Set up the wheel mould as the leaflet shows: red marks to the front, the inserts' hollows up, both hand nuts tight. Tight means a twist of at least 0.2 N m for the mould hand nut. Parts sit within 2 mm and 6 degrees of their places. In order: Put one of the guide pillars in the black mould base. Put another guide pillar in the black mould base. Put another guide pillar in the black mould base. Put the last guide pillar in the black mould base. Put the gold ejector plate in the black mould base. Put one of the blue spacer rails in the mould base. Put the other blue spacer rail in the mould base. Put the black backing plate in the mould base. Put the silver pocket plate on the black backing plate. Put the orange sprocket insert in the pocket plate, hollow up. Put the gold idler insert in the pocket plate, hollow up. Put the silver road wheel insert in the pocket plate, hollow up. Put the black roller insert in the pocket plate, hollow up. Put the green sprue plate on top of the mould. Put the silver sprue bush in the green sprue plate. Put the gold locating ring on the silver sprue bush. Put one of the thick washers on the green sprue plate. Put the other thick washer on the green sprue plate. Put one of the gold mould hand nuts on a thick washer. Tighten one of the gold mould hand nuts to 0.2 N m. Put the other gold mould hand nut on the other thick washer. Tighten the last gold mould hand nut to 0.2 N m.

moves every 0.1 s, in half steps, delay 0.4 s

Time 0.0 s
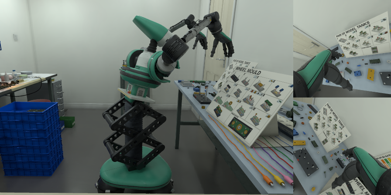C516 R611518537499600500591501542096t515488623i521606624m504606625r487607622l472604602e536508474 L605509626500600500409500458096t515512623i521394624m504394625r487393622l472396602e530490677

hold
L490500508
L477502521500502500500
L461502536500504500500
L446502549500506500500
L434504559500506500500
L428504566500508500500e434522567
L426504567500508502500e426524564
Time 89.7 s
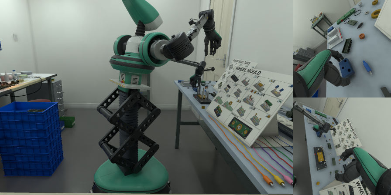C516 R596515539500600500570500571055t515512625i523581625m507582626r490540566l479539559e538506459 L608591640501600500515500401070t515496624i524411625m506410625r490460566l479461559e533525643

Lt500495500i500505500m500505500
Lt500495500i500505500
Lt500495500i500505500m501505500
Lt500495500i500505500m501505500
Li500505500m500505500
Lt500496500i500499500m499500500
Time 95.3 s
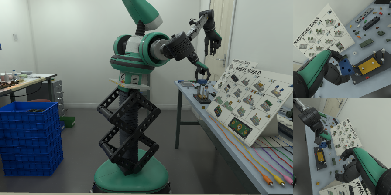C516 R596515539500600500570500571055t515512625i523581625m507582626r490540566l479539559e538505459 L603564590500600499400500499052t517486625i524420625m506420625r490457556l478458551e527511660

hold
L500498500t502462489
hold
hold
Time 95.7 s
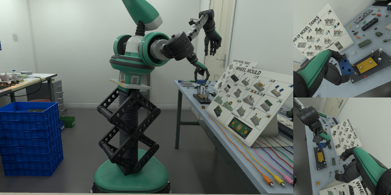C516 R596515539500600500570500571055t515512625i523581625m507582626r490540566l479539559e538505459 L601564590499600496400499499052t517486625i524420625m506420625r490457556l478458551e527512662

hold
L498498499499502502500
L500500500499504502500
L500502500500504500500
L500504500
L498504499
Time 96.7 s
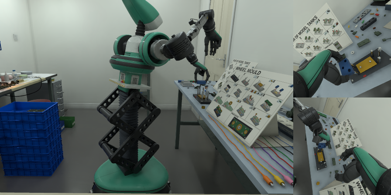C516 R596515539500600500570500571055t515512625i523581625m507582626r490540566l479539559e538505459 L601566590498600495400498501052t516486625i524420625m506420625r490457556l478458551e526513662

hold
hold
hold
L499496502
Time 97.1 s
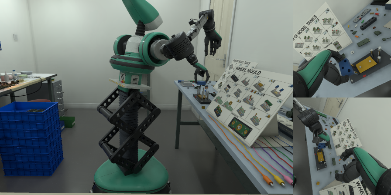C516 R596515539500600500570500571055t515512625i523581625m507582626r490540566l479539559e538505459 L601567590498600495400498501052t514486625i524420625m506419625r490457556l478458551e527514662

hold
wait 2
L500504500
L500512500
L498526499
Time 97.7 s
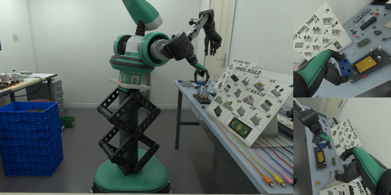C516 R596515539500600500570500571055t515512625i523581625m507582626r490540566l479539559e538505459 L601567590498600495400498501052t514486625i524420625m506419625r490457556l478458551e526514662

L498534499
L500522500
L500506500
hold
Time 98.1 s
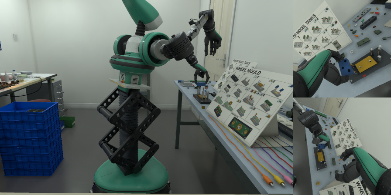C516 R596515539500600500570500571055t515512625i523581625m507582626r490540566l479539559e538505459 L601570590498600495400498501052t514486625i524420625m506419625r490457556l478458551e526515662

hold
Lt504462489
hold
hold
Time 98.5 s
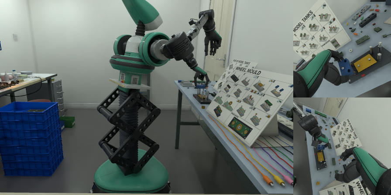C516 R596515539500600500570500571055t515512625i523581625m507582626r490540566l479539559e538505459 L601573590498600495400498501052t514486625i524420625m506419625r490457556l478458551e526517661

L500530500e501510498
L500562500e500524496
L500562500e499530494
L500538500e498518496
L498522499e499510497
L498512499e500506500
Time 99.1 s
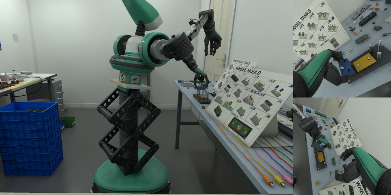C516 R596515539500600500570500571055t515512625i523581625m507582626r490540566l479539559e538506459 L601580590498600495400498501052t515486625i524420625m506420625r490457556l478458551e527520661

Le500504500
L500500500
hold
hold
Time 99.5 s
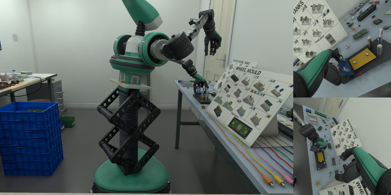C516 R596515539500600500570500571055t515512625i523581625m507582626r490540566l479539559e538506459 L601587589498600495400498501052t515487624i524420625m506420625r490457556l478458551e526523660

hold
hold
hold
Lt502480497i499510499m500509498
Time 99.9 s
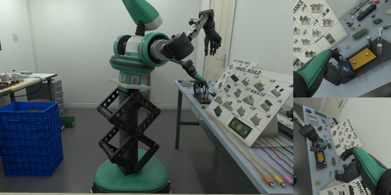C516 R596515539500600500570500571055t515512625i523581625m507582626r490540566l479539559e538505459 L601587589498600495400498501052t515487624i524420625m506420625r490457556l478458551e526523660

Lt500501500i500501500m500501500
Li500499500m500499500
Lt500501500i500498500m500499500
Lt500501500i500498500m500498500
Lt500502500i500497500m500497500
Lt500509499i500492500m500491500r500500503l501502502
L500500500t500507500i500493500m500492500r500501503l501502503
Lt500504500i500497500m500496500r500502507l501502504
Lt500499500m500501500r500501504l500501505
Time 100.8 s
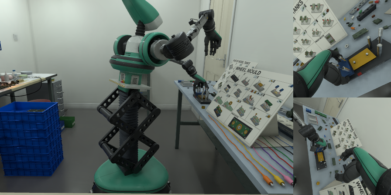C516 R596515539500600500570500571055t515512625i523581625m507582626r490540566l479539559e538506459 L601587589498600495400498501058t515490625i524417625m506417625r490457556l478458551e526523660

hold
Lr500500502l500500503
Lr500500502
Lr500500502l501500502
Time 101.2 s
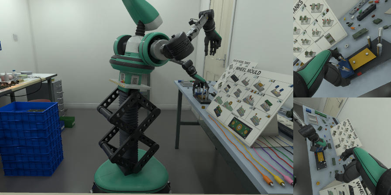C516 R596515539500600500570500571055t515512625i523581625m507582626r490540566l479539559e538506459 L601587589498600495400498501071t515496624i524411625m506410625r490459562l479461556e526523660

Lr500500502
L499490502
L499472502
L498452499r500501501
L498440499e501468505
L491436515e493462519
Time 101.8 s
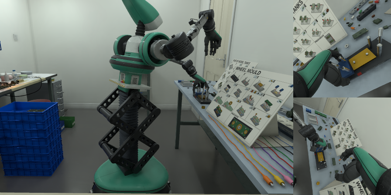C516 R596515539500600500570500571055t515512625i523581625m507582626r490540566l479539559e538506459 L601587589498600495400498501069t515495624i524411625m506411625r490459565l479461560e526523660

L478434540500498500500
L464438562500496500500
L455446578500494500500
L452454586502494501500e439474568
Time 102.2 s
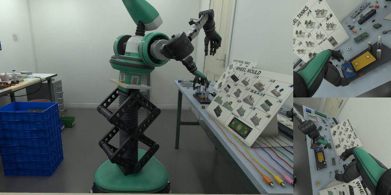C516 R596515539500600500570500571055t515512625i523581625m507582626r490540566l479539559e538505459 L600576590498600495400498501068t515495624i524411625m506411625r490460566l479461560e526517662

L451458587502494501500e434474565
L449460586502494501500e427478561
L450462586501494503500e423484556
L450460586502494501500e420484550
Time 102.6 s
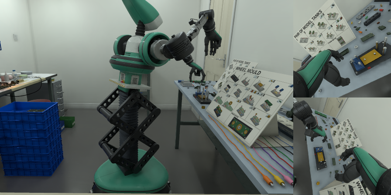C516 R596515539500600500570500571055t515512625i523581625m507582626r490540566l479539559e538505459 L593564604499600495400499498069t515495624i524411625m506411625r490460566l479461560e515511676

L445462586502494501500e417486543
L443458582502494501500e409488541
L439460580501494503500e406490534
L436460578501494503500e404488526
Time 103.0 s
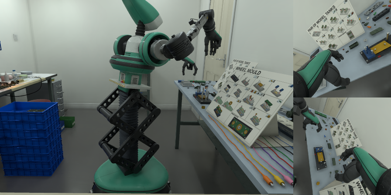C516 R596515539500600500570500571055t515512625i523581625m507582626r490540566l479539559e538506459 L582555623500600496400499493068t515495624i524411625m506411625r490460566l479461560e499507689

L432460576502494501500
L430458572500494500500
L428460571500494500500
L426458567502494501500
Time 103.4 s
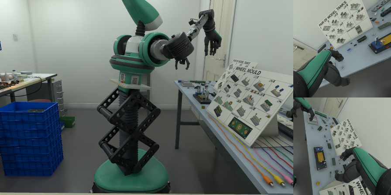C516 R596515539500600500570500571055t515512625i523581625m507582626r490540566l479539559e538506459 L570547640500600497401499489068t515495624i524411625m506411625r490460566l479461560e479505696

L422458562501494503500
L419460560501494503500
L418460558502496501500
L414460556502494501500
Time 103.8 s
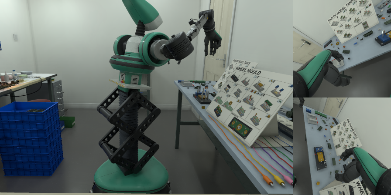C516 R596515539500600500570500571055t515512625i523581625m507582626r490540566l479539559e538505459 L555538656501600498401500484068t515495624i524411625m506411625r490460566l479461560e457505698

L414460553499494502500
L414460553499494502500
L414460553502494501500
L418462550e445522464
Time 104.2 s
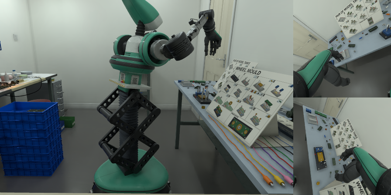C516 R596515539500600500570500571055t515512625i523581625m507582626r490540566l479539559e538505459 L538529669501600499402500480068t515495624i524411625m506411625r490460566l479461560e436507693

L425466546499496502500
L439472538499496502500
L456478529
L473486517502498501500
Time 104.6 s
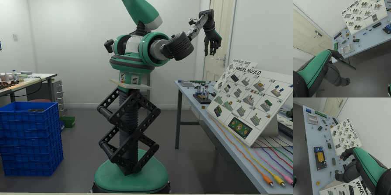C516 R596515539500600500570500571055t515512625i523581625m507582626r490540566l479539559e538505459 L520521680501600500403501476068t515495624i524411625m506411625r490460566l479461560e420510684

L489494507
hold
hold
hold
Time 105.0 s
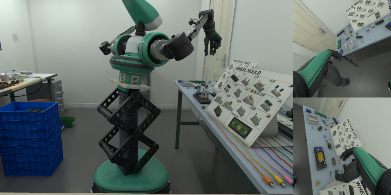C516 R596515539500600500570500571055t515512625i523581625m507582626r490540566l479539559e538506459 L509515687500600500404500474068t515495624i524411625m506411625r490460566l479461560e414513680

B501502500
B505509500
B511519500
B517530500
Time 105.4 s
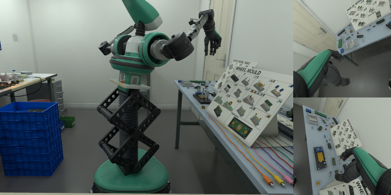C516 R596515539500600500570500571055t515512625i523581625m507582626r490540566l479539559e538506459 L508515688500600500404500473068t515495624i524411625m506411625r490460566l479461560e414513680

B522538500
B527545500
B530551500
B532555500
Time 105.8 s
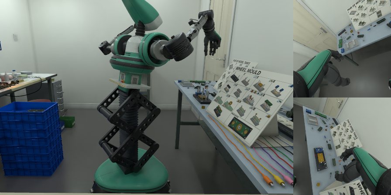C516 R596515544500600500570500571055t515512625i523581625m507582626r490540566l479539559e538506468 L508514693500600501404500473068t515495624i524411625m506411625r490460566l479461560e414513689

B533557500
B533557500
B531554500
B529550500
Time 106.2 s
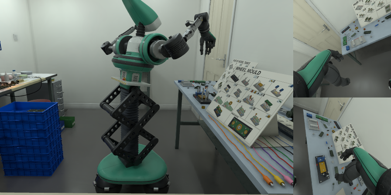C516 R596515569500600500570500571055t515512625i523581625m507582626r490540566l479539559e538506493 L508515718500600500404500473068t515495624i524411625m506411625r490460566l479461560e414513714

B526544500
B521537500
B515528500
B510518500
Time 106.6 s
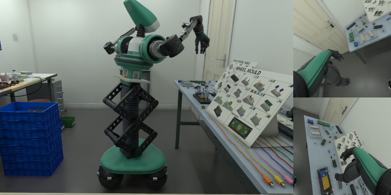C516 R596515598500600499570501571055t515512625i523581625m507582626r490540566l479539559e538506520 L508516746500600500404500473068t515495624i524411625m506411625r490460566l479461560e414513741

L498496492
hold
hold
hold
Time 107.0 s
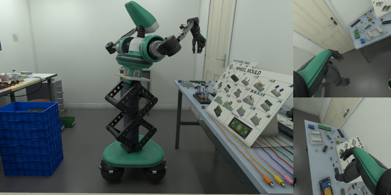C516 R595515615500600499570501571055t515512625i523581625m507582626r490540566l479539559e537506534 L507516763500600500404500473068t515495624i524411625m506411625r490460566l479461560e414513755

hold
hold
hold
hold
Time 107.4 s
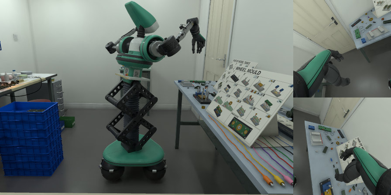C516 R596515614500600500570500571055t515512625i523581625m507582626r490540566l479539559e537506535 L507515762500600500404500473068t515495624i524411625m506411625r490460566l479461560e414513755

R500510516500504500500t500498500i500503500m500503500
R498520538500508500500t500492500i500508500m500508500
R497532562500512500500t500493500
R498540576500516500500
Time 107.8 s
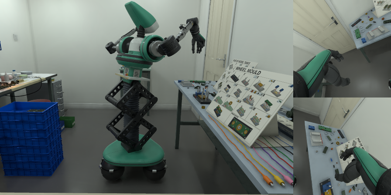C516 R595515615500600500570500571055t515512625i523581625m507582626r490540566l479539559e537506535 L507515763500600500404500473068t515495624i524411625m506411625r490460566l479461560e413513755

R496548587500518500500
R496550591500518500500
R495552593501518498500
R496552594501520498500
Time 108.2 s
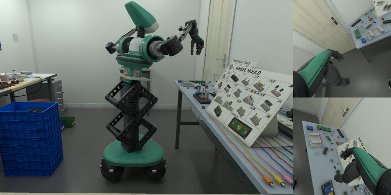C516 R595520624500600500575501566068t515505625i523588626m507589626r490540566l479539559e546505538 L507515763500600500404500473068t515495624i524411625m506411625r490460566l479461560e413513755

R495552596501520498500e598534597
R495550596500520500500
R496550594500520500500
R496552594501520498500
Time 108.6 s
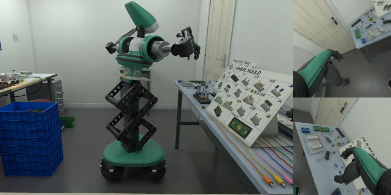C516 R594532644500600500583501555069t515505625i523589625m507590626r490540566l479539559e568510551 L507515763500600500404500473068t515495624i524411625m506411625r490460566l479461560e414513755

R496552594501520498500
R496552594500520500500
R496552594500520500500
R496552594499518497500e512522606
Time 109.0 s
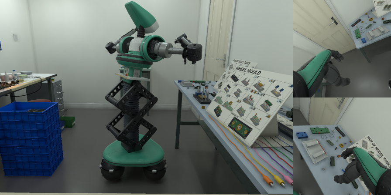C516 R594543665499600500591501542069t515505625i523589625m507590626r490540566l479539559e585518575 L507515763500600500404500473068t515495624i524411625m506411625r490460566l479461560e413513755

R496552594499518497500e502518607
R496550594501520498500e495520605
R496552594502520501500e485520601
R497552592500520500500
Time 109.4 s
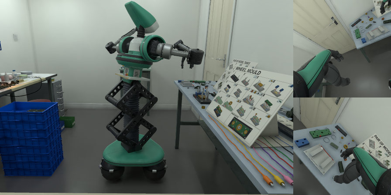C516 R593554685499600500596501528070t515505625i523589625m507590626r490540566l479539559e590524600 L507515763500600500404500473068t515495624i524411625m506411625r490460566l479461560e413513755

R499552593501520498500
R497552592501520498500
R497548585501518498500
R499542574501514498500
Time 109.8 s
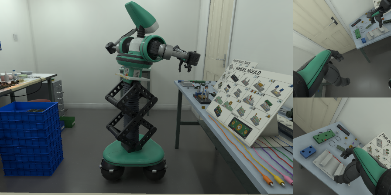C516 R592565706499600500599501514070t515505625i523589625m507590626r490540566l479539559e588529622 L507515763500600500404500473068t515495624i524411625m506411625r490460566l479461560e414513755

R501532557502512501500
R502520539502508501500
R503510518
hold
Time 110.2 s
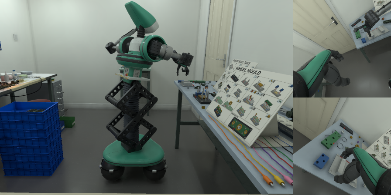C516 R591576725500600499600500500070t515505625i523589625m507590626r490540566l479539559e578532642 L507515763500600500404500473068t515495624i524411625m506411625r490460566l479461560e414513755

hold
hold
hold
hold
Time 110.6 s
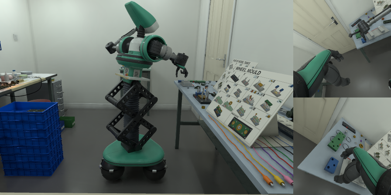C516 R591580732500600500600500496070t515505625i523589625m507590626r490540566l479539559e574532648 L507515763500600500404500473068t515495624i524411625m506411625r490460566l479461560e414513755

hold
R506518506500502500500e496496507
R511536513e492494514
R507540511e493496512
R504536505e494502506
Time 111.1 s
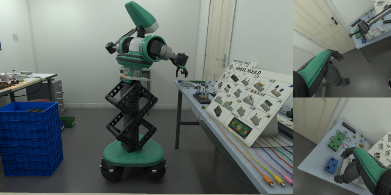C516 R591580732500600500600500496070t515505625i523589625m507590626r490540566l479539559e575532647 L507515763500600500404500473068t515495624i524411625m506411625r490460566l479461560e414513755

R502528501
R501522498
R500512500
hold
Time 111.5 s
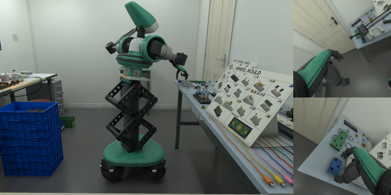C516 R593588734500600500600500495070t515505625i523589625m507590626r490540566l479539559e573532650 L507515763500600500404500473068t515495624i524411625m506411625r490460566l479461560e414513755

hold
hold
hold
hold
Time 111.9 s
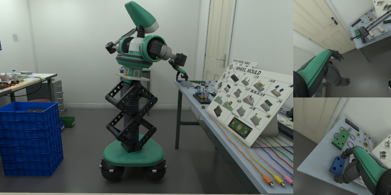C516 R593591734500600500600500495070t515505625i523589625m507590626r490540566l479539559e572533650 L507515763500600500404500473068t515495624i524411625m506411625r490460566l479461560e413513755

Rt500504500i500495500m499495500
hold
Rt500504500m500495500
Rt500504500i500495500m500495500
Ri500495500m500495500
Rt500499500i500495500m500495500
Ri500495500m500495500
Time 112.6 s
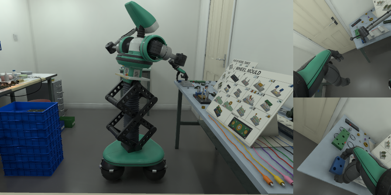C516 R593591734500600500600500495062t515508625i523585625m506585626r490540566l479539559e572533650 L507515763500600500404500473068t515495624i524411625m506411625r490460566l479461560e413513755

Ri501500500m500498500
R498500499t501514499i500494499m500494498r500500499l500500499
R498500499t502529496i499488498m500488496r500500497l500500497
Rt503539491i498482496m500482494
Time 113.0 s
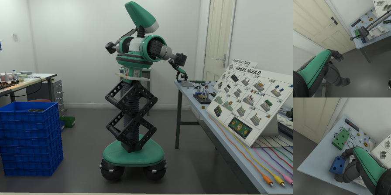C516 R593591734500600500600500495057t515508625i523580625m506580626r490540566l479539559e572533650 L507515763500600500404500473068t515495624i524411625m506411625r490460566l479461560e413513755

Rr500500497l501501497
Rt503538490i498480496m499480494r500500497l501501498
Rl501501498
Rr500500497l500500498
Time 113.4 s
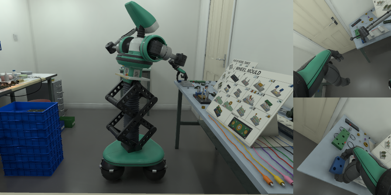C516 R593591734500600500600500495053t515511624i524578625m506578625r490540564l479539558e572533650 L507515763500600500404500473068t515495624i524411625m506411625r490460566l479461560e413513755

hold
Rr500501497l500500498
R500490500
R500472500
R503450495501496498500t502538490r500501498l500501498
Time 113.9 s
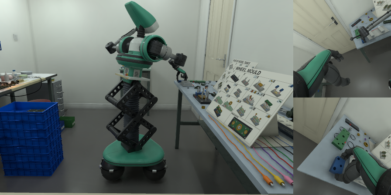C516 R593591734500600500600500495052t515511624i523578625m506578625r490540560l479540554e572533650 L507515763500600500404500473068t515495624i524411625m506411625r490460566l479461560e413513755

R509434482501490498500
R515426467500482500500
R524422454500474500500i499480496r500501499e551464435
R527418444500468500500e552462422
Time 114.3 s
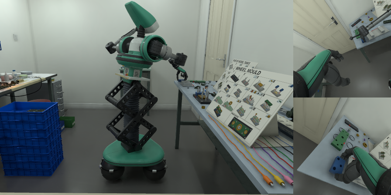C516 R593586734500600500600500496052t516511624i523578625m506578625r490541558l478541552e574531649 L507515763500600500404500473068t515495624i524411625m506411625r490460566l479461560e413513755

R529418441499466502500e547464416
R529424441499466502500e540468416
R531430442500466500500e531472416
R532442440500464500500e523480413
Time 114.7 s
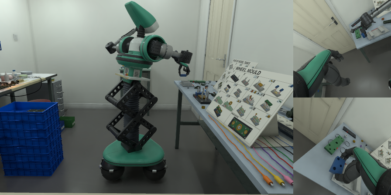C516 R598570725501600501599499514052t515511624i524578625m506578625r490542556l478541551e584524636 L507515763500600500404500473068t515495624i524411625m506411625r490460566l479461560e413513755

R530456439500464500500e516486413
R530472439500464500500e510492415
R532482440500464500500e503496418
R532494440499466502500e498502419
